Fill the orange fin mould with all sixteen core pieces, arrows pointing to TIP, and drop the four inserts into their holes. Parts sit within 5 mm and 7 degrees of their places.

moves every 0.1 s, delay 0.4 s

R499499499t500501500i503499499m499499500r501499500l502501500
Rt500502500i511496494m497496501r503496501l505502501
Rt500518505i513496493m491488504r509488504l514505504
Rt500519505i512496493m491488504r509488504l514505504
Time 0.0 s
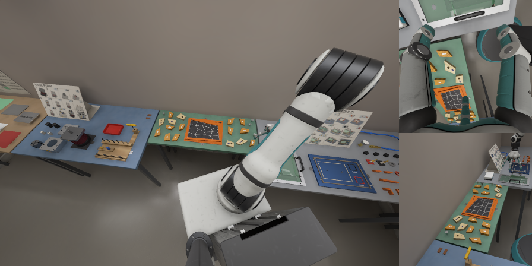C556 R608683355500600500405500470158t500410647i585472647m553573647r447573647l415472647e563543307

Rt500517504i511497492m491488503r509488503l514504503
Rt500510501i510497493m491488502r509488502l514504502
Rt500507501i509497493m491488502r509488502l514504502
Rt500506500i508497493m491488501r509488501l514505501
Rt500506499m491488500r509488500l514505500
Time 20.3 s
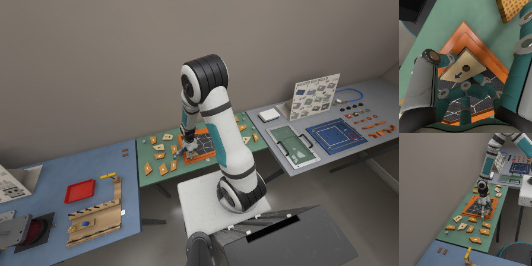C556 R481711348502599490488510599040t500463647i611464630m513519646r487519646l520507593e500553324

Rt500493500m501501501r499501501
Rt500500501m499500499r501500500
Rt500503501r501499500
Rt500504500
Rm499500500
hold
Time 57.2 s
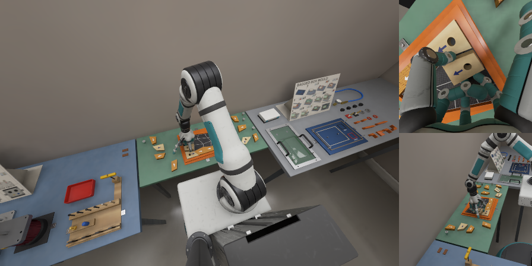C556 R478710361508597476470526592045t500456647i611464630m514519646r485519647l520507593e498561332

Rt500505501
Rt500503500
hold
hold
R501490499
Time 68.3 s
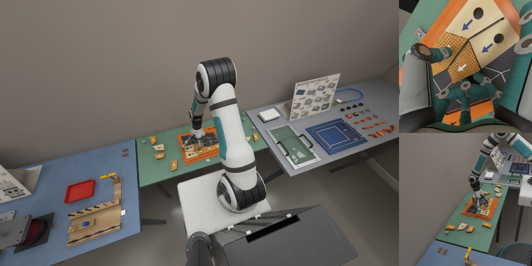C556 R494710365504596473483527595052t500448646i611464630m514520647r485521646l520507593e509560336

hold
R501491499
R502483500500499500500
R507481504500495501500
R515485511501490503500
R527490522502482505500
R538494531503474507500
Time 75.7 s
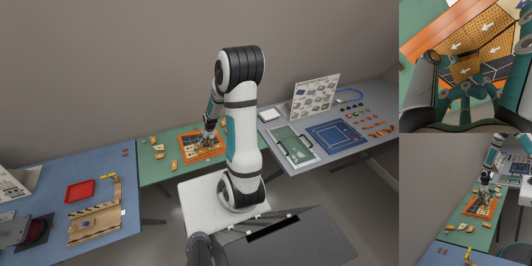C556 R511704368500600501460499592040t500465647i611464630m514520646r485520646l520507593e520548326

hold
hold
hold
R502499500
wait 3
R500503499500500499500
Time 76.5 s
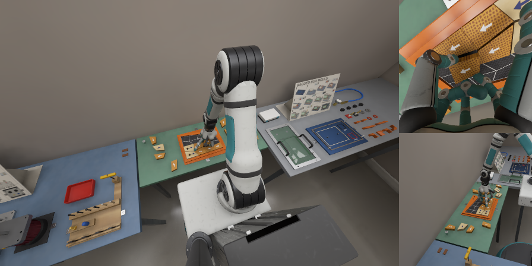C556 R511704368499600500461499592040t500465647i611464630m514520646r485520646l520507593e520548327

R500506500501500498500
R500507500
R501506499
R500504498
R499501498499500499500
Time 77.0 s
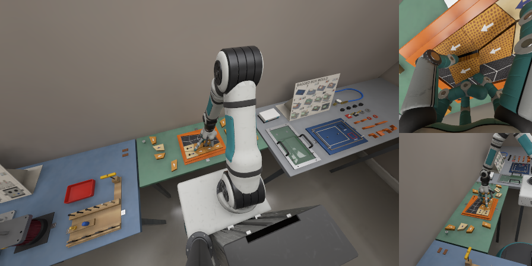C556 R511705368500600500461500592040t500465647i611464630m514520646r485520646l520507593e520549327

R499502500493500497500
R499504503487500495500
R499505504484500494500
R500504504485500494500
R501502502491500496500
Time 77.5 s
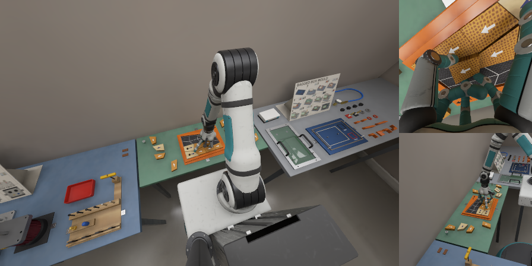C556 R510707368503600499461502592040t500465647i611464630m514520646r485520646l520507593e518551329

hold
hold
hold
Rt500489500m501500501r501500500
Rt500486500m501501502
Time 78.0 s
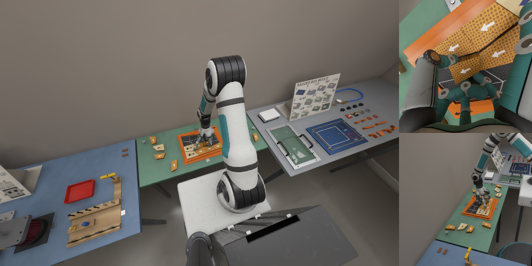C556 R510710369512597477462526589040t500465647i611464630m514520646r485520646l520507593e515559337

Rt500486499
hold
Rt500499500m499499499
Rt500503501
hold
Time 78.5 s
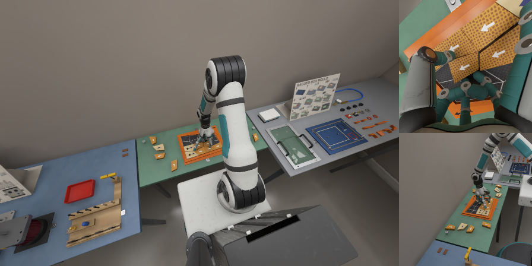C556 R510710369511597477462526589047t500454647i611464630m515520647r486520646l520507593e515559337

hold
hold
hold
R501491499
R499483499
R493481499501504499500
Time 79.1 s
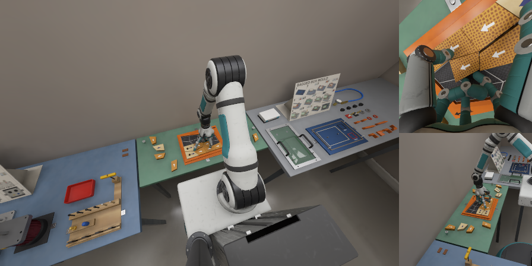C556 R510710369511597477462526589048t500453647i611464630m514519647r486520646l520507593e515559337

R483485499502510498500
R468490498504518497500
R454495497506525497500
R445497496507530497500
R441498496507532496500
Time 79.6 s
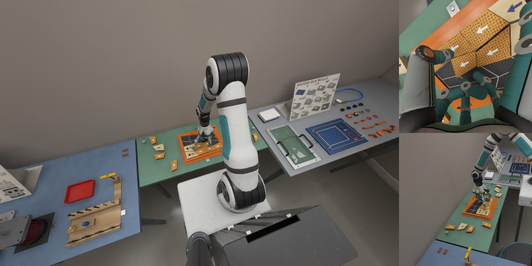C556 R508703369511597478466525591047t500453647i611464630m514519647r486520646l520507593e515555334

R440499496507533497500
R440500496507534498500
R441500496507534499500
R441499496507534499500
R441499496506534500500
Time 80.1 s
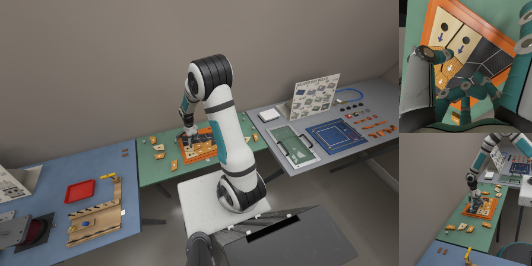C556 R480701367509598484517514597047t500453647i611464630m514519647r486520646l520507593e504555328

R441499496506534501500
R442500496506534501500
R443501496505533501500
R451503496504528502500
R461505497504523502500
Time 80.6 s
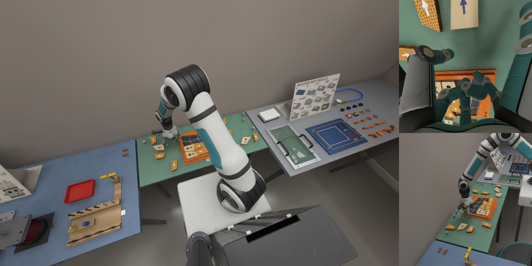C556 R447702366504600492573502568047t500453647i611464630m514519647r486520646l520507593e489559323

R474506498503516502500
R485506499501510501500
R494504500
hold
hold
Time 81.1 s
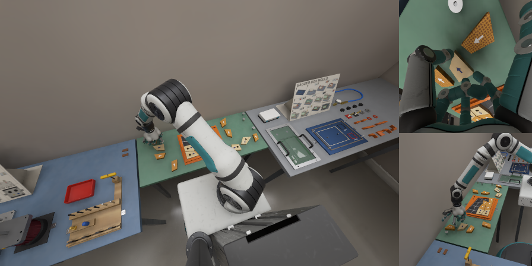C556 R420704364501600500597499523047t500453647i611464630m514519647r486520646l520507593e476567319

hold
hold
Rt500510500i495502504m504505500r496505500
Ri489504508
Ri488504509
Ri487504508
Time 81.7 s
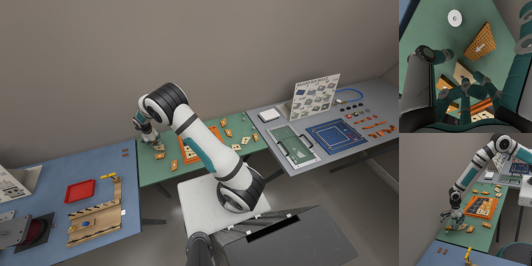C556 R417706364500600500599500517047t500453647i611464630m514519647r486520646l520507593e474570320

Ri487504507
Ri487504507m500501500
Ri487505506
Ri486505505
Ri488504504
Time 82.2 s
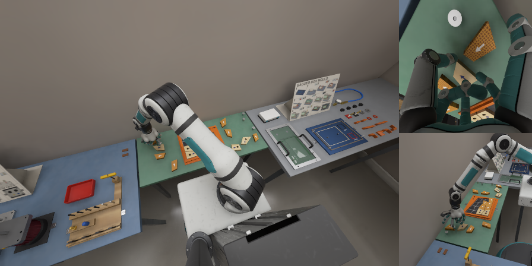C556 R417706364500600500599500517049t500463647i597468640m518524647r482524646l520507593e474570320

Ri490503503
Ri492502501
hold
R501499500i495502500
R499499505i495502500
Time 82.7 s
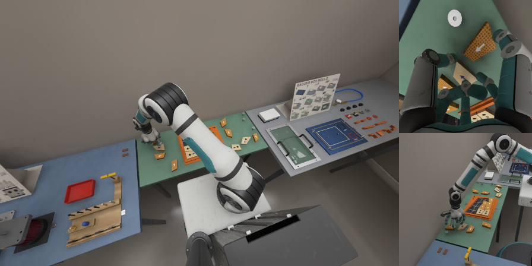C556 R417706364500600500599500517049t500463647i577475648m518525647r482525646l520507593e474570320

R496499512i495502500
R493500517i495502500
R492500520i496501499
R494500518i496501499
R496500513i496501499
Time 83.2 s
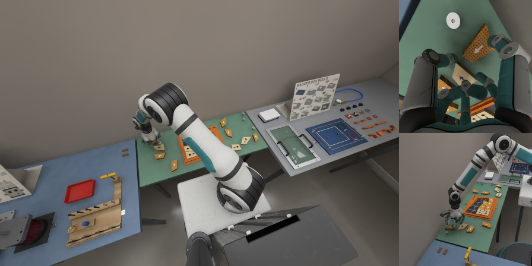C556 R416706366500600500599500517049t500463647i568478649m518525647r482525646l520507593e473571320

R498505506i496501499
R500511501i496501499
R500514499
R500512499
R501507499
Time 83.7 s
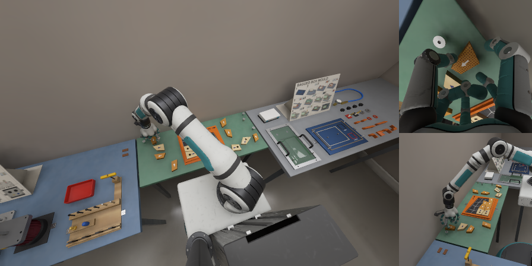C556 R413706375500600500599500517049t500463647i561480647m518525647r482525646l520507593e472577324

hold
hold
hold
hold
Rt500507500m497495500r504495500
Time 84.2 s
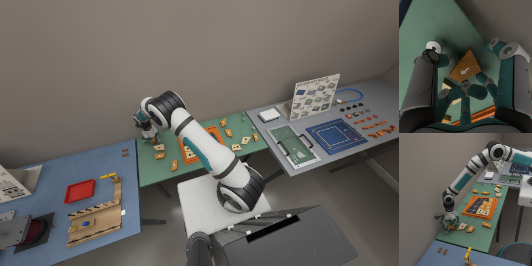C556 R412713375500600500599500517049t500463647i558481647m518525647r482525646l520507593e471582325

hold
Rr503496500
hold
Rt500502499m498497500r501498500
Rt500503498m497496499r502496499
Rt500504498m496495498
Rt500505498m496494497r503495498
hold
Rt500507498m497494497
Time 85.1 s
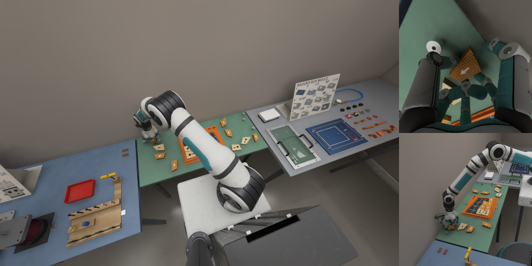C556 R412712375500600500599500517040t500468647i558481647m515521647r485521647l520507593e471582325

hold
hold
R501486499
R502473499
R509471499501497501500
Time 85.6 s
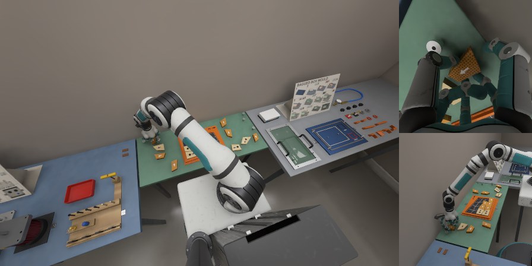C556 R412713375500600500599500517037t500469647i558481647m514520647r486519647l520507593e471582325

R520478499500493500500
R536486499500486500500
R551492499500480500500
R561496498500477500500
R564498498500475499500
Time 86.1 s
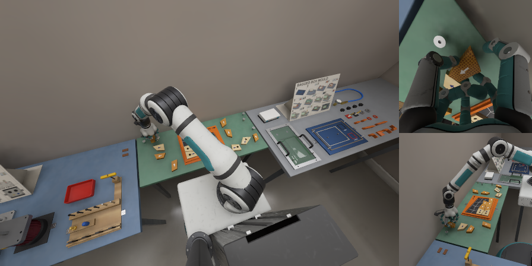C556 R415703375500600501598500520037t500469647i558481647m514520647r486519647l520507593e475573323

R565499498500474499500
R566499498500474499500
R566499498500474499500
R565499498500474499500
R565499498500474500500
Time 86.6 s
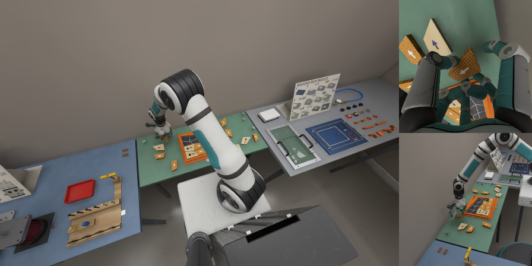C556 R444700374500600501582500557037t500469647i558481647m514520647r486519647l520507593e490559324

R566499498500474500500
R566499498500474499500
R565500497500473499500
R564500498500474499500
R563501498500475499500
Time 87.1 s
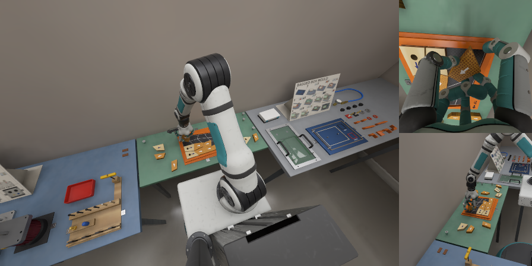C556 R479700373499600501545500589037t500469647i558481647m514520647r486519647l520507593e507551325

R555503498500478499500
R544505498500482499500
R530506500500487499500
R518507500500492499500
R508504500
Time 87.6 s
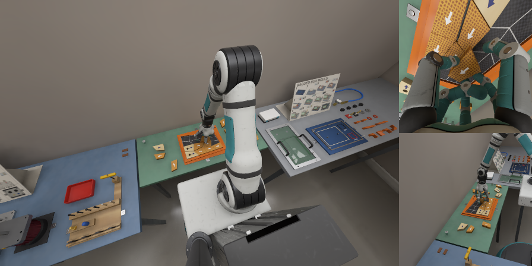C556 R511701373499600501503499600036t500469647i558481647m514520647r486519647l520507593e521548326

hold
hold
hold
R504502500497499503500
R507504501495498506500
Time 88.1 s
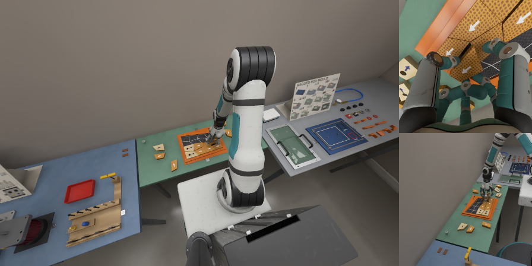C556 R525704372500600500482500598034t500470647i558481647m512519646r488518646l520507593e528549329

R506505502496499505500
R503504501
R500505499
R500504498
R499502498
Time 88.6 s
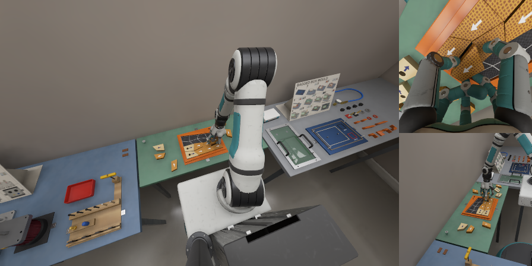C556 R527705372496600496481503598033t500470647i558481647m512519646r488518646l520507593e530551331

R498501498
R498501499496500500500
R500502501492500499500
R500502502490499499500
R500502502490500499500
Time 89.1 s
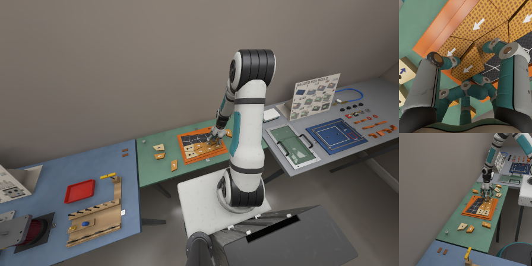C556 R526708372494600495481504598033t500470647i558481647m512519646r488518646l520507593e531553333

R501501501494500499500
hold
hold
Rt500487500m503502501r497503501
Rt500488499m505502502r495505501
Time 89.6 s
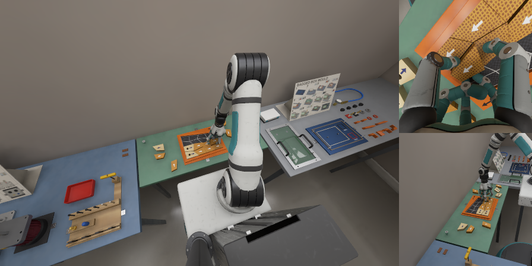C556 R526709373496598480481519596033t500470647i558481647m512519646r488518646l520507593e530558338

Rt500489498m507504502r495505501
Rt500485500m502501501r499501501
R500499499t500489501m499500500r501499500
Rt500493501m497499499r503497500
Rt500499500
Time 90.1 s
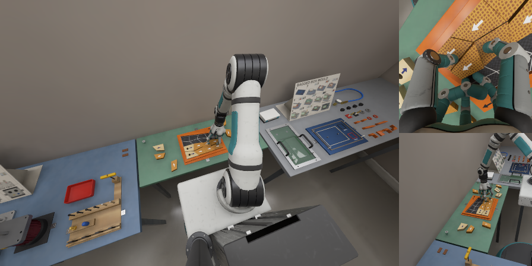C556 R526709373496598480480519596042t500461646i558481647m514519647r486520647l520507593e530558338

Rr501499500
hold
hold
R501491499
R499483499500499500500
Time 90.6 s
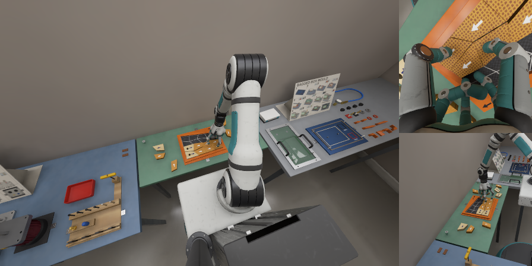C556 R526709373496598480480519596051t500449646i558481647m515520647r486519647l520507593e530558338

R494483498501495501500
R486488496501488503500
R473492495502477505500
R461496493504467506500
R454498491504461506500
R451498490504458507500
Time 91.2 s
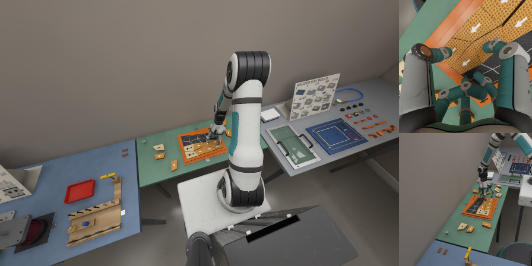C556 R524703372496598480475518595051t500449646i558481647m515520647r486519647l520507593e528553333

R451499490504457507500
R451499491504457506500
R451499491504457506500
R451499490504457506500
R451499490504457505500
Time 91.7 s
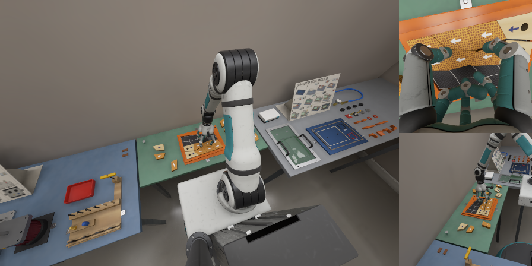C556 R504702369497599484424509565051t500449646i558481647m515520647r486519647l520507593e518551330

R451499491504457505500
R451499491503456504500
R451499491503456503500
R451499490504457503500
R451499491504457503500
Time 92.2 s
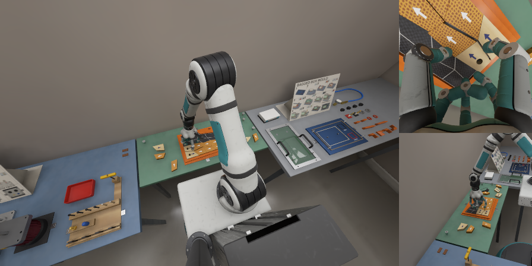C556 R474702364499600491402497480051t500449646i558481647m515520647r486519647l520507593e500552324

R452500491503457502500
R454502491503458502500
R460503492502464501500
R467504493502471501500
R478506496502480501500
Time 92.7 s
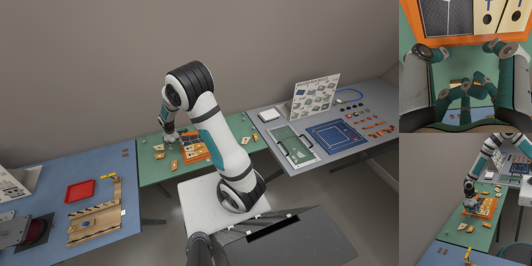C556 R449702360500600496443497418051t500449646i558481647m515520647r486519647l520507593e489556319

R488507497501488501500
R496505498500495500500
hold
R501499499500500501500
hold
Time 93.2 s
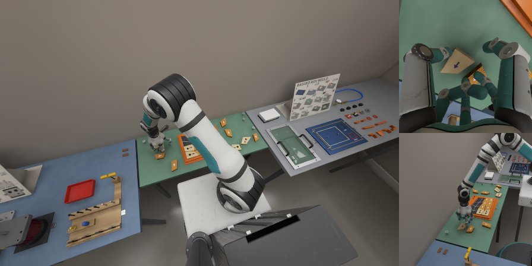C556 R428705356500600500503500400051t500449646i558481647m515520647r486519647l520507593e478563316

hold
Rt500504501i510497500m503504500r496505500
Ri511497500
Rt500504500i514496498
Ri514496497
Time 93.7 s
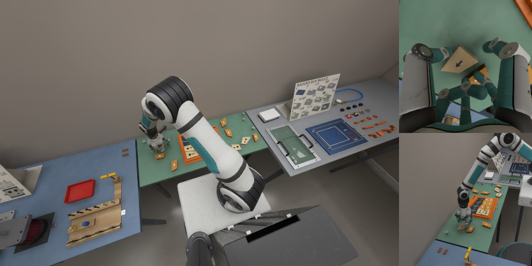C556 R427706356500600500506500400051t500449646i558481647m515520647r486519647l520507593e477563316

Ri514495497
Ri514495496
Ri513495495
Ri513496495
Ri512496494
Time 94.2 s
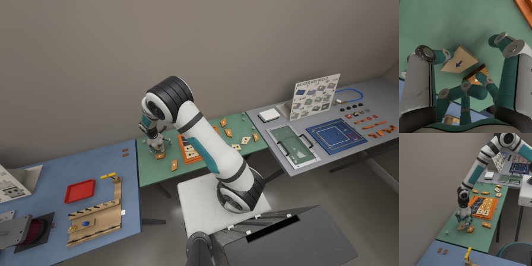C556 R427706356500600500505500400055t500453647i573477645m518524647r482524647l520507593e477563316

Ri510497496
Ri508498496
Ri506498498
R501500500i505498497
R501506502i505498498
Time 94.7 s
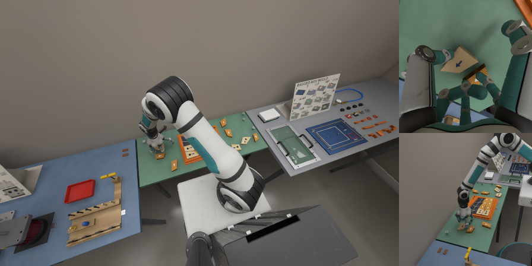C556 R427706356500600500505500400055t500454646i594469638m518524647r482524647l520507593e477563316

R501513503i505498497
R501515503i504499498
R500512502i505499497
R501506500i504499497
Ri504499497
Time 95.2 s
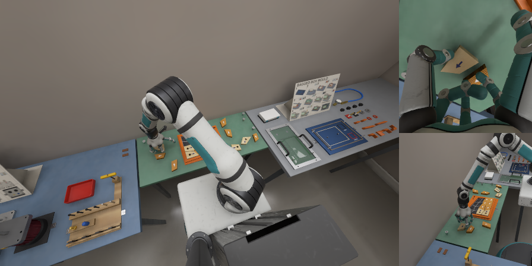C556 R427707357500600500505500400055t500454646i603466634m518524647r482524647l520507593e477564317

hold
R501499500
Rt500508500m497495500r503495500
hold
R501499499m497496500
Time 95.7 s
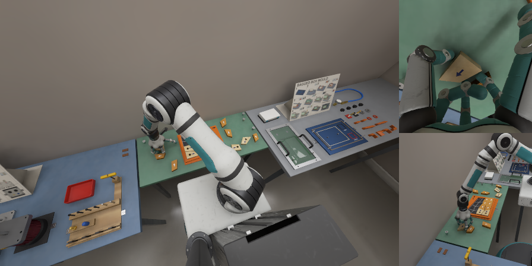C556 R427712357500600500505500400055t500454646i610465631m518524647r482524647l520507593e475568319

Rr502498499
Rt500504500m497497499r503497499
Rt500506499m497496498r504497498
Rt500507499m496495497r504496497
Rt500507498m497494497r503495497
Rt500508498r502494497
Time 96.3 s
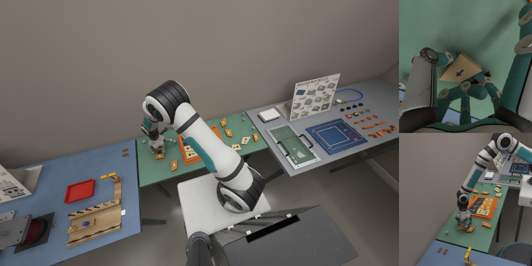C556 R427713357500600500505500400045t500460647i610464630m515521647r485521647l520507593e475568319

Rt500508497m498493497r500494498
hold
hold
R501493500
R502485500500501500500
R504476500500506500500
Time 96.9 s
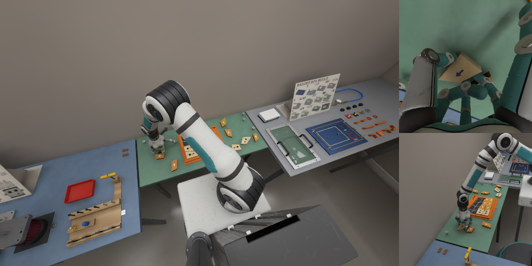C556 R427713357500600500505500400042t500461647i610464630m513520646r487520646l520507593e475568319

R508471501500513500500
R513477503500524500500
R518487505500534500500
R522495506500541500500
R523498505500544500500
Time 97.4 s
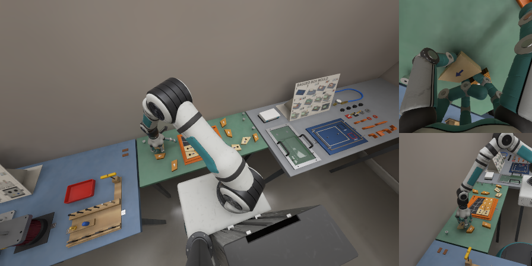C556 R428705358500600500499500400042t500460647i610464630m513520646r486519646l520507593e479562317

R523499505499545500500
R523498506500545500500
R524499506500545499500
R524499506500545499500
R524499506500546500500
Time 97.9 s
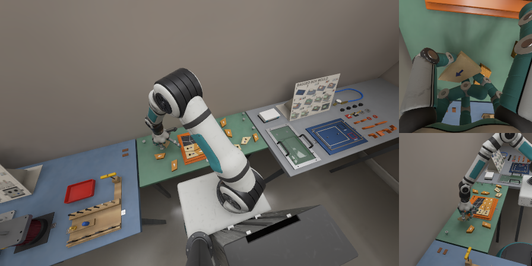C556 R438701360500600500434500425042t500460647i610464630m513520646r486519646l520507593e485557318

R523499506500546500500
R523499505500545500500
R524499506500545500500
R524499506500545499500
R523499506500545499500
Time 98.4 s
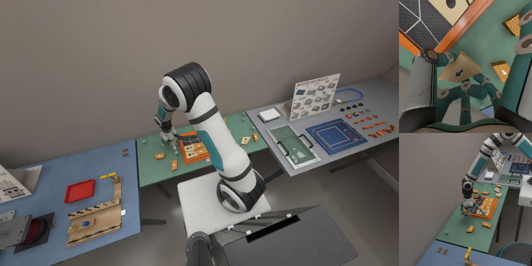C556 R450701364500600500400500501042t500460647i610464630m513520646r486519646l520507593e491555320

R523500505500545500500
R523501505500543500500
R520503505500538500500
R516505504500531500500
R511506502500521499500
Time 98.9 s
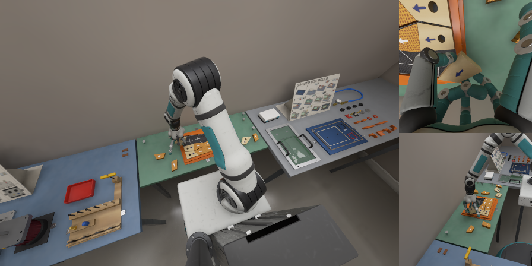C556 R463701368500600500435501576042t500460647i610464630m513520646r486519646l520507593e497553322

R507506501500512499500
R504503500501506500500
R502500500
hold
hold
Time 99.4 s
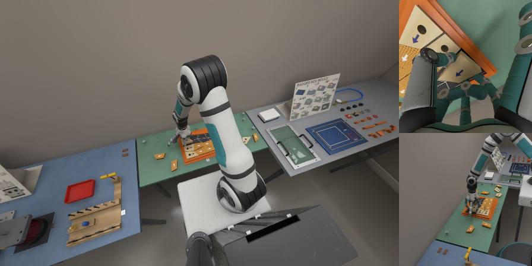C556 R470703370500600499486501599042t500460647i610464630m513520646r486519646l520507593e499554325

R501503500499499500500
R501506500
R501507500499500500500
R501506499
R502503498
